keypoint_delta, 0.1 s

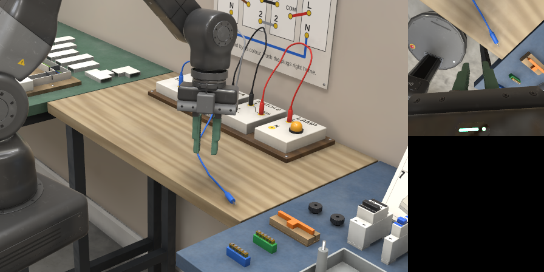R 20 552 1162, -2 99 -13, 99 0 -14, 23. Base. Camera 1473, 1 41 91, 100 -3 0

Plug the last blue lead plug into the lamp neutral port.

R508509518500495473501495478 B500500500
